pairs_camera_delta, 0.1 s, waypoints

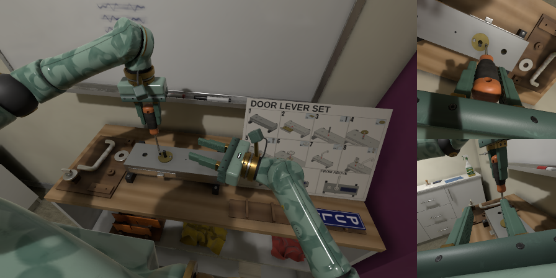R -26 26 494, -92 -27 28, 39 -66 65, 44. L -165 -57 556, -1 73 68, -100 0 -2, 32. Base. Camera 584, 1 -72 -69

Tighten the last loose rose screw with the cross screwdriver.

R: position x=+0 y=+0 z=+0 rotation rx=-0.2 ry=+0.1 rz=-0.3 | L: position x=-1 y=+2 z=+1 rotation rx=-0.9 ry=+31.7 rz=+29.0 grip=-32 | base forward=+0 left=+0 turn_left=+0.0
